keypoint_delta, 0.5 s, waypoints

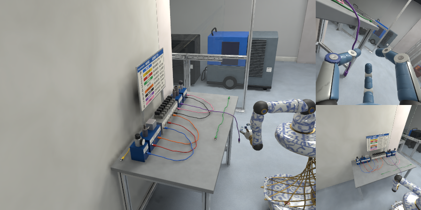R 642 1157 1782, -3 1 100, 100 -2 3, 38, tips 0 -27 147, 23 13 147, -23 13 147. Base. Camera 1928, -3 45 89, 100 7 0

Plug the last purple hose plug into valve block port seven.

R500624500505500500496500500i500500500m501500500 B500500500
